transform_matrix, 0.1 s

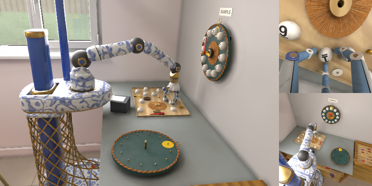R 659 144 23, 0 1 -100, 0 100 1, 54, tips 0 -35 146, 30 18 147, -30 18 147. Base. Camera 241 -1224 660, 12 92 -38, 99 -12 3
matrix: -1.000 0.000 0.000 0.659 0.000 1.000 0.006 0.144 0.000 0.006 -1.000 0.023; gripper: 0.054; thumb: 0.000 -0.035 0.146; index: 0.030 0.018 0.147; middle: -0.030 0.018 0.147
base: 0.000 0.000 0.000

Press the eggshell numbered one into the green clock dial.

matrix: -1.000 -0.001 0.000 0.659 -0.001 1.000 0.006 0.144 0.000 0.006 -1.000 0.023; gripper: 0.047; thumb: 0.000 -0.030 0.146; index: 0.025 0.015 0.147; middle: -0.025 0.015 0.147
